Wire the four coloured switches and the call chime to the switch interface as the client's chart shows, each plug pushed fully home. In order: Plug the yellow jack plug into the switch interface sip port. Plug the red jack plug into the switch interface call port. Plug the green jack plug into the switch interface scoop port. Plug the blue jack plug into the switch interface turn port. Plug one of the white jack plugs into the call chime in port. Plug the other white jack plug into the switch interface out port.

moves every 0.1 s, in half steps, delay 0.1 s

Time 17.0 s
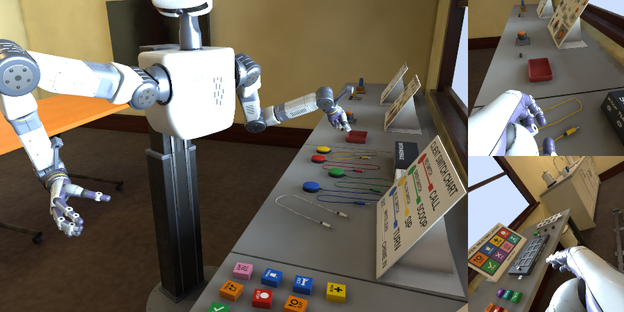C520 R410601450593531479476505403096t515488623i521606624m504606625r487607622l472604602e379516453 L625615644551584481477492403010t518471606i518435607m506457574r490460566l479461560e521601655

L509522536508486503500
L505518520505492502500
L504516512
L502514508503498501500
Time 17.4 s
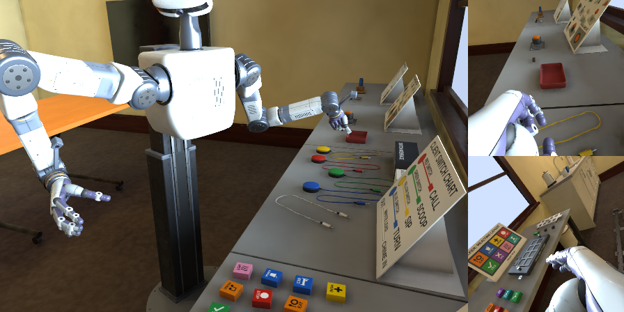C520 R410601450593531479476505403096t515488623i521606624m504606625r487607622l472604602e379516453 L627620655550586494491499400010t518471606i518435607m506457574r490460566l479461560e523601654

hold
hold
hold
L513514491
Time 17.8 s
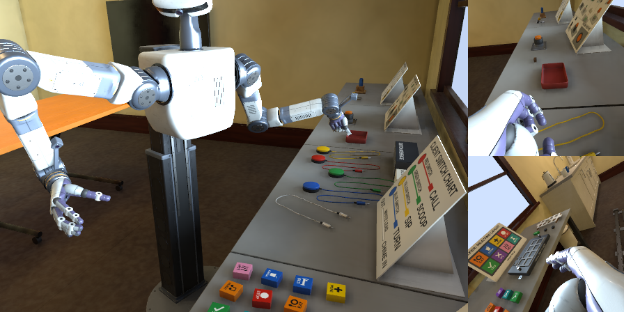C520 R410601450593531479476505403096t515488623i521606624m504606625r487607622l472604602e379516453 L628622656550586496492500400010t518471606i518435607m506457574r490460566l479461560e523601654

L528530484
L543550474500502500500e534504483
L552560469e538504478
L555564468
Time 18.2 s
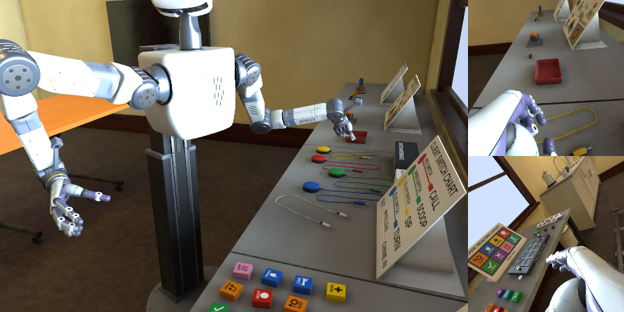C520 R410601450593531479476505403096t515488623i521606624m504606625r487607622l472604602e379516452 L632627653550586496491500400010t518471606i518435607m506457574r490460566l479461560e527602652

L552562469500502500500
L539556476
L527552482
L513542491
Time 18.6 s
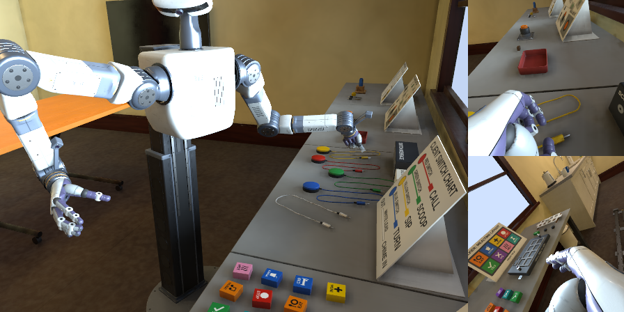C520 R410601450593531479476505403096t515488623i521606624m504606625r487607622l472604602e379516453 L643640647550587495490500400010t518471606i518435607m506457574r490460566l479461560e535604646

L505532497
L500518500
hold
hold
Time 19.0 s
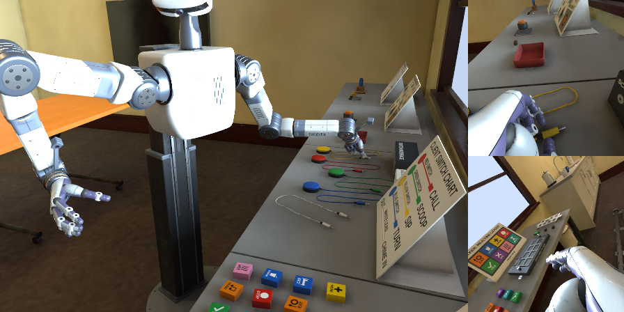C520 R410601450593531479476505403096t515488623i521606624m504606625r487607622l472604602e379516453 L644646647550587495490500400010t518471606i518435607m506457574r490460566l479461560e536606643

hold
L502500499
L504504498e504496504
L505506497
L506508499
L506506499
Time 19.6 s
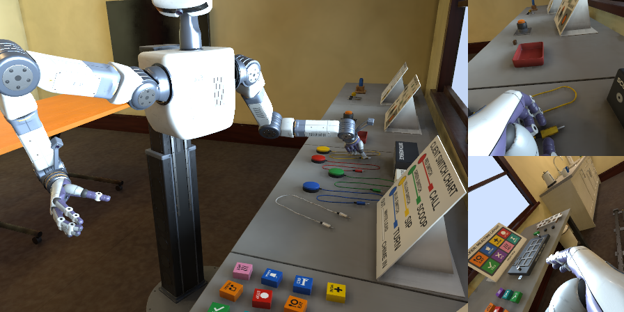C520 R410601450593531479476505403096t515488623i521606624m504606625r487607622l472604602e379516453 L645647646550587495490500401010t518471606i518435607m506457574r490460566l479461560e537605643

L503508501
L501508502
L499508503
L502508504
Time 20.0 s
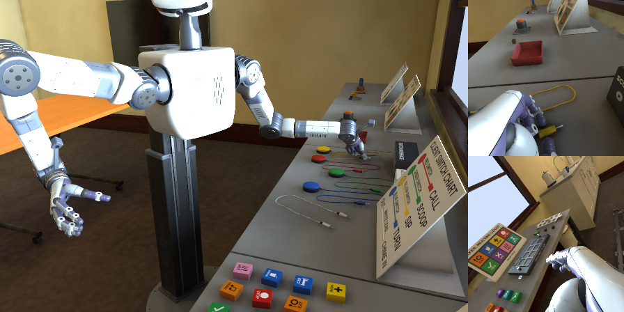C520 R410601450593531479476505403096t515488623i521606624m504606625r487607622l472604602e379516452 L645648646550587495490500400010t518471606i518435607m506457574r490460566l479461560e537605643

L502508504
L502508504
L499508503
L499508503
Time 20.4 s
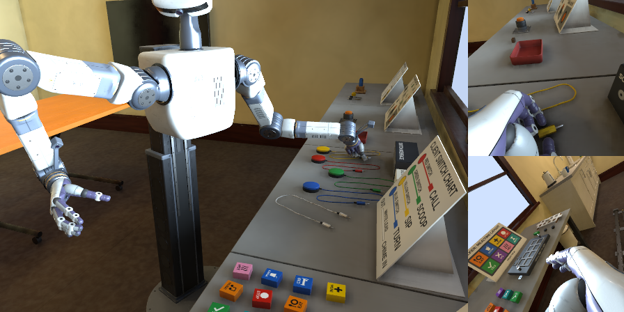C520 R410601450593531479476505403096t515488623i521606624m504606625r487607622l472604602e379516452 L646650647550586495490500400010t518471606i518435607m506457574r490460566l479461560e538606643

L502508504
L502508504
L502510504
L500500500
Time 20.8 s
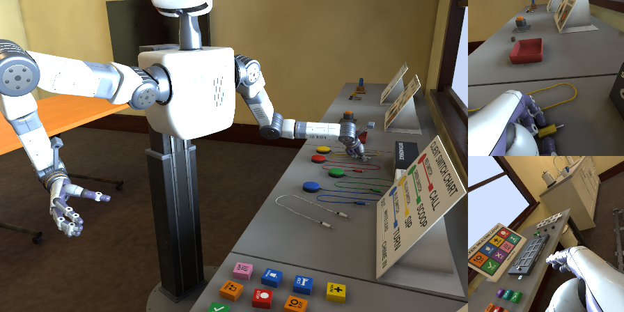C520 R410601450593531479476505403096t515488623i521606624m504606625r487607622l472604602e379516453 L646651647550586495490500400010t518471606i518436607m506457574r490460566l479461560e538606642

hold
hold
hold
hold
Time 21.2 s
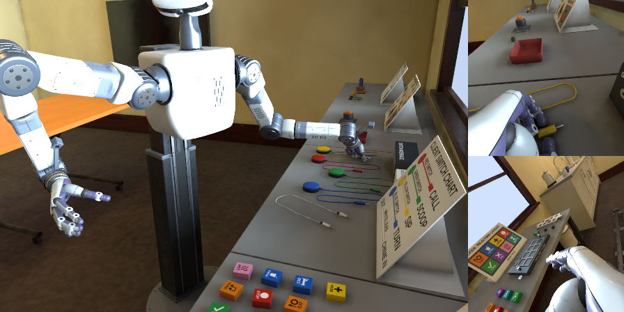C520 R410601450593531479476505403096t515488623i521606624m504606625r487607622l472604602e379516453 L646651648550587495490500400010t518471606i518436607m506457574r490460566l479461560e538606642

hold
Lt499495500i500504500
Lt500495500
Li501505500
Li501505500
Lt500499500i501505500
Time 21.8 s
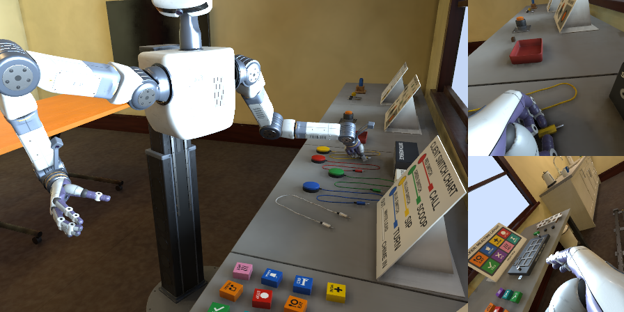C520 R410601450593531479476505403096t515488623i521606624m504606625r487607622l472604602e379516453 L646651647550586495490500400003t518466606i518440608m506457574r490460566l479461560e538606642

Lt500501500i500505500
Li500501499r500500499
Lt500499498i500501498m500500497r500500497l500500498
L499496498l500500497
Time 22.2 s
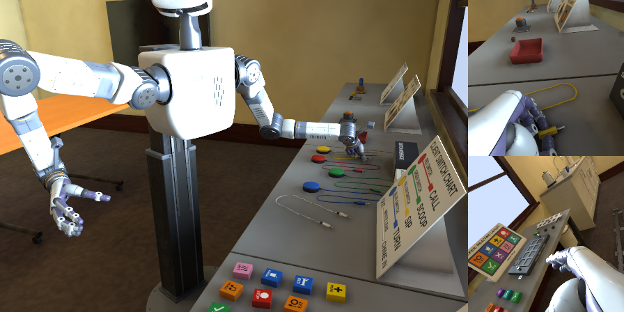C520 R410601450593531479476505403096t515488623i521606624m504606625r487607622l472604602e379516452 L646651648550586495490500400002t518467606i519443608m506457574r490460566l479461560e538606642

L500484500t500496498i500503499m500500497r500500497
L500464500t500497500m500500497r500500497l500500497
L500444500m500500497r500500497
L500444500m500500497r500500497l501499498
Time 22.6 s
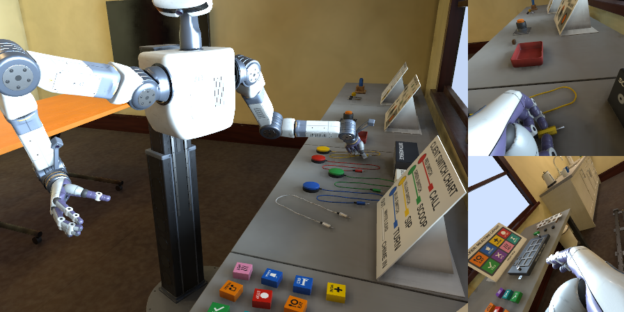C520 R410601450593531479476505403096t515488623i521606624m504606625r487607622l472604602e379516453 L646648647550587495490500400001t518466605i519443607m506456571r490460562l479461557e537605643

L500466500t500497499m500500497r500499498l501499498
L500490500i501503499m500500497l500499498
hold
Lt501496498m500499499r500499499
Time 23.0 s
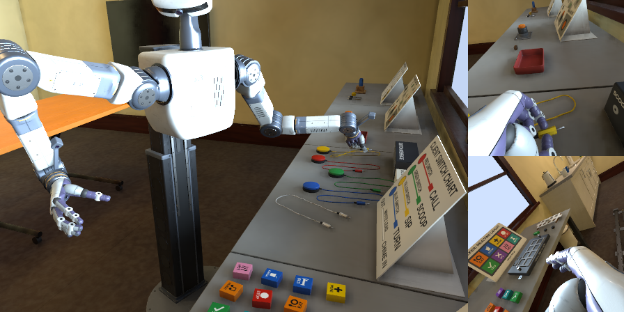C520 R410601450593531479476505403096t515488623i521606624m504606625r487607622l472604602e379516453 L645641647550586495490500400001t517466606i519443607m507456567r490460560l479460554e538604644

Lm500499499
L501498497t501495498i500504498r500499499
L506496481500504500500t501493497i501507497r499499499l500499499
L512492458501510502500t501491496i501508496m500500499r499499498e516494496
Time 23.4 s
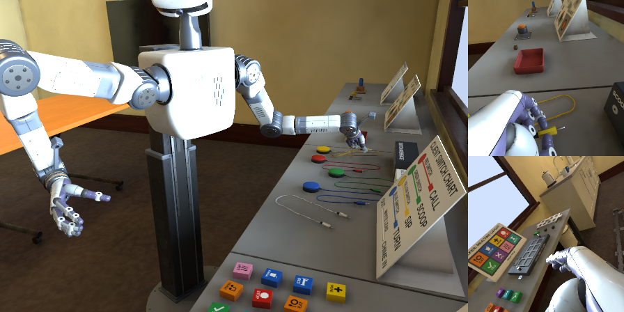C520 R410601450593531479476505403096t515488623i521606624m504606625r487607622l472604602e379516453 L646640647550586495490500401001t518465606i519444608m507455565r490458559l478459553e538604644

L523490435500516504500m500500498l500499498
L529490420501518506500i501508496r500499498
L535500426501518506500
L537510441500516504500
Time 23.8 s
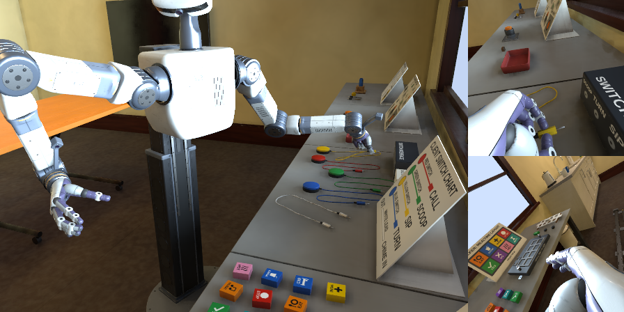C520 R410601450593531479476505403096t515488623i521606624m504606625r487607622l472604602e379516453 L650639634547588490480500402000t517465606i519444608m507455563r490457556l478458551e543603642

L535516462499510503500
L527518478500506500500
L515512490
hold
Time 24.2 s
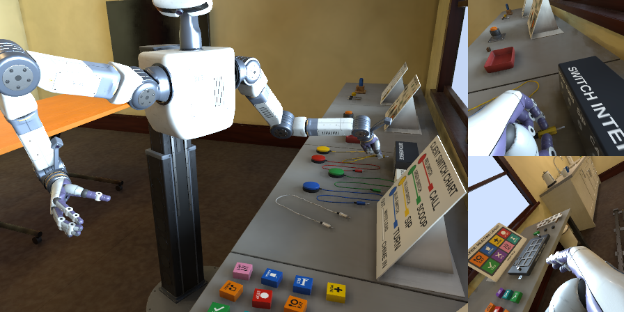C520 R410601450593531479476505403096t515488623i521606624m504606625r487607622l472604602e379516453 L656642627545589488473500404000t517465606i519444608m507455563r490457556l478458551e549603636

hold
hold
L510500497502500504500
L517500494501502506500e525488492
L521498492501502506500e529486490
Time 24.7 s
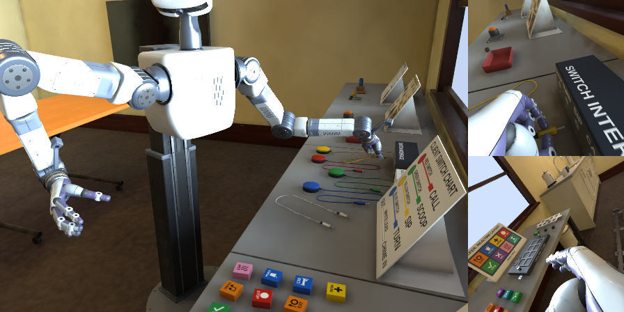C520 R410601450593531479476505403096t515488623i521606624m504606625r487607622l472604602e379516453 L657642627544589488473500404000t517465606i519444608m507455563r490457556l478458551e550603635

L516498492503500505500e522490491
L514498493
L514498493
L515500495
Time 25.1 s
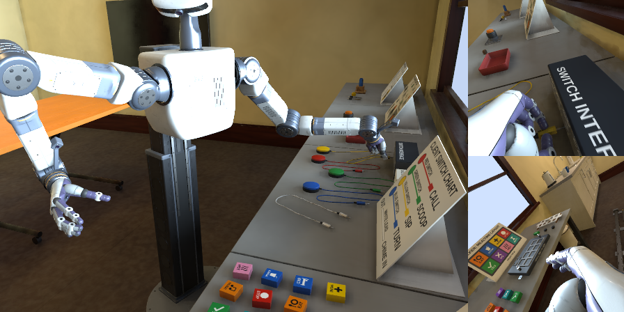C520 R410601450593531479476505403096t515488623i521606624m504606625r487607622l472604602e379516453 L661642625541591489473500404000t517465606i519444608m507455563r490457556l478458551e555601633

L512500494
hold
hold
L504500498
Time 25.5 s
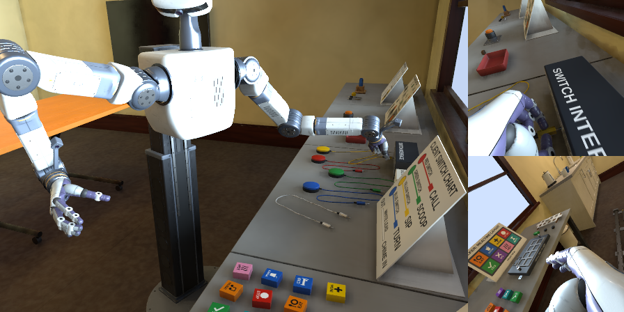C520 R410601450593531479477505403096t515488623i521606624m504606625r487607622l472604602e379516452 L663642624541591489473500404000t517464606i519444608m507455563r490457556l478458551e557601631

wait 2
L504500498t503486493i503514491
L505500497t504479487i504519485
L509500495i505520485
L512500494
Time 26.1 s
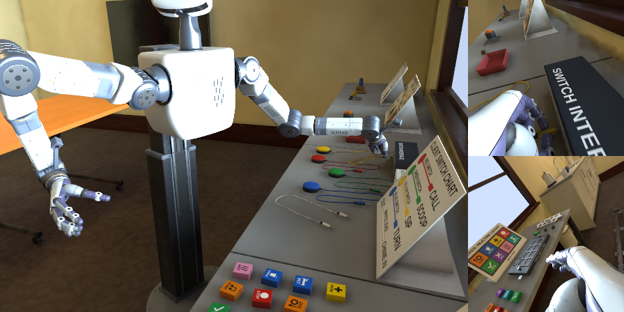C520 R410601450593531479476505403096t515488623i521606624m504606625r487607622l472604602e379516452 L663642624541591489473500404000t517464606i519444608m507455563r490457556l478458551e557601631

L517500494
L519498493
L521498492
L522500491
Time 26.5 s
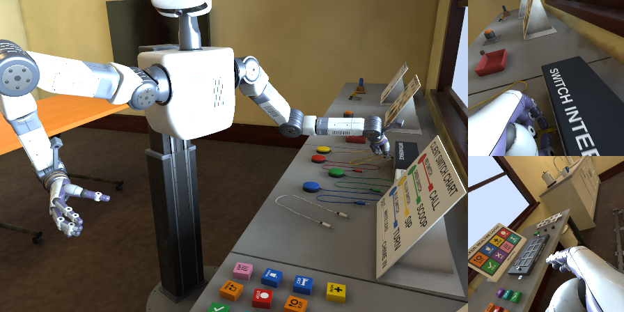C520 R410601450593531479476505403096t515488623i521606624m504606625r487607622l472604602e379516452 L664642624541591489473500404000t516464606i518444608m507455563r490457556l478458551e558600630

L521500492
hold
L507498496
L502498499
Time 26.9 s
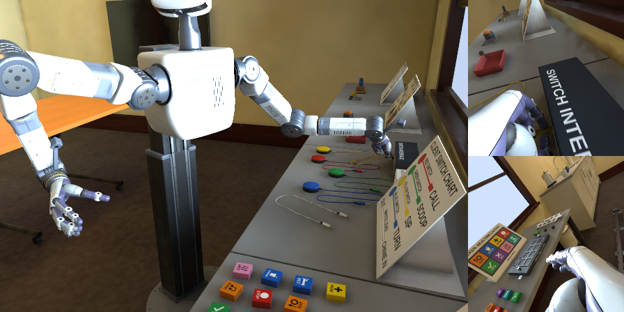C520 R410601450593531479477505403096t515488623i521606624m504606625r487607622l472604602e379516452 L666642623541591489473501404000t515463605i518444608m507455563r490457556l478458551e560600628

L498500501
L495500503
L494498501
hold
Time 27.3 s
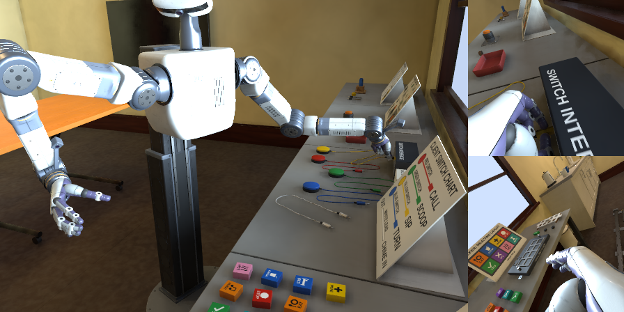C520 R410601450593531479476505403096t515488623i521606624m504606625r487607622l472604602e379516453 L665642623541591489473501404000t516464606i518444608m507455563r490457556l478458551e559600629

hold
Lt504479486
L496498502
L498498501t502489494i503511493
L500498500t500501500i500501500
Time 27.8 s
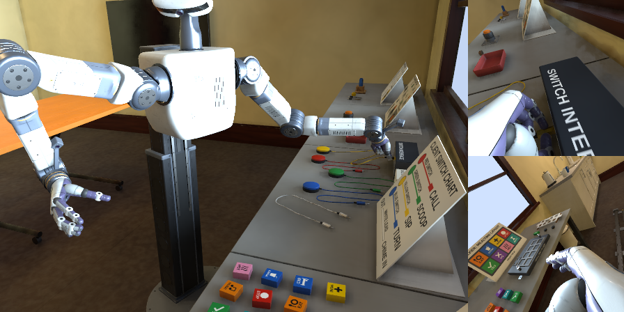C520 R410601450593531479476505403096t515488623i521606624m504606625r487607622l472604602e379516453 L665642623541591489473500404000t516464606i518444608m507455563r490457556l478458551e558600630

Lt500502500i499498500
L501496502t500504500i499496500
L501496502
hold
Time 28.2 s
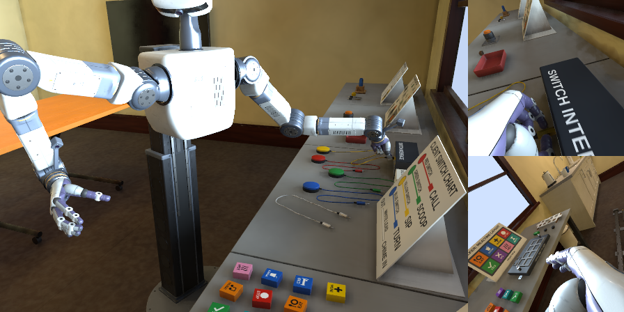C520 R410601450593531479476505403096t515488623i521606624m504606625r487607622l472604602e379516452 L665642624541591489473500404002t516466606i518442609m507455563r490457556l478458551e559600629

Lt501500500i500498499m500501505r500501502l501502502
Lm500500506r500502506l501503503
Lm500500506r500501504l500502506
L500498500m500500506r500501503l500501503
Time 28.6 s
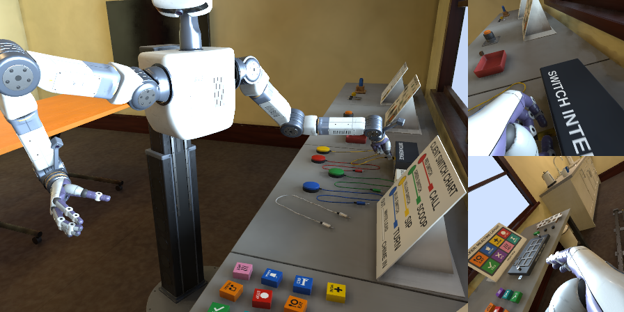C520 R410601450593531479476505403096t515488623i521606624m504606625r487607622l472604602e379516452 L665641624541591489473500404005t517467606i518439608m507456568r490459560l479461553e559600630

L494480501m500501505r500500502l500500502
L480460501l501500502
L448450495499502498500r500500502
L416458484498504496500t500500501m500500501r500500502e439516549
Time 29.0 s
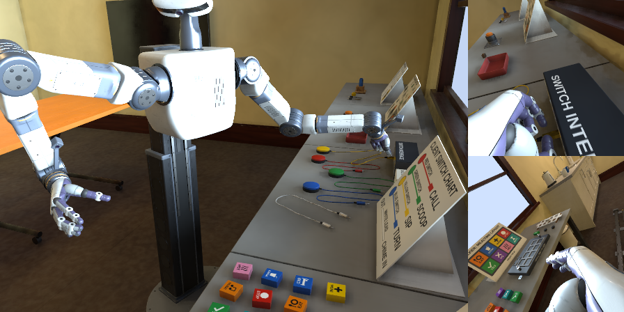C520 R410601450593531479476505403096t515488623i521606624m504606625r487607622l472604602e379516453 L663636624541591489473501404005t517467606i518438608m507457573r490459562l479461557e558600631

L393476474497504495500r500500502l500500502e422526549
L385492468496504493500r500500502e414528539
L380510467496502493500e407532529
L384520467497502495500r500501501e406530523
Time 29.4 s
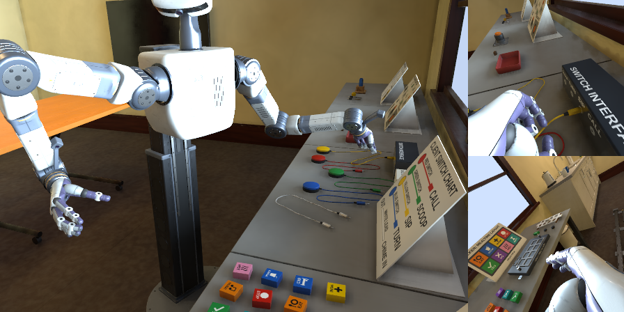C520 R410601450593531479476505403096t515488623i521606624m504606625r487607622l472604602e379516453 L645632619544589487471500404005t517467607i518438608m507457574r490459565l479461559e544604640

L398530471498502496500r500501501e414526517
L412534477498502496500e425520511
L436532483e441512507
L456526489
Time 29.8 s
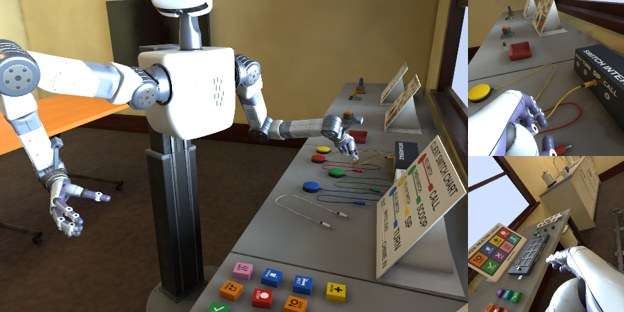C520 R410601450593531479476505403096t515488623i521606624m504606625r487607622l472604602e379516453 L624637613547587485469500405005t517467607i518438608m507457574r490460566l478461559e527609643

L477516494
hold
hold
hold
L515516495t500504500i499497500
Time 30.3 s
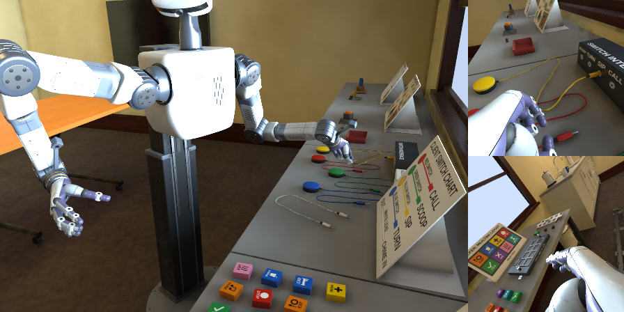C520 R410601450593531479476505403096t515488623i521606624m504606625r487607622l472604602e379516453 L619640612547587485469500405005t517467607i518438608m507457574r490460566l478461559e522610643

L529530490500502500500
L536544486
L532546488
L521542492
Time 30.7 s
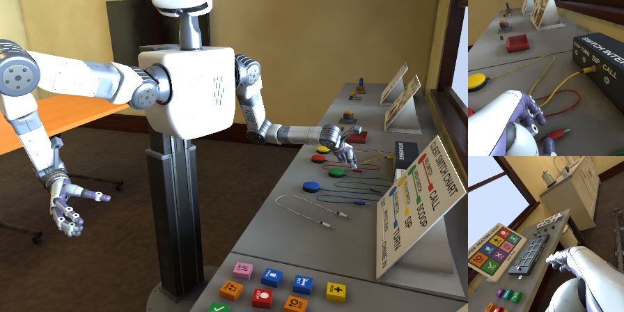C520 R410601450593531479476505403096t515488623i521606624m504606625r487607622l472604602e379516453 L624644610547587484468500405009t517471607i518436608m507457574r490460566l478461559e525611641

L509530495e504502496
L500516500
L498506501
hold
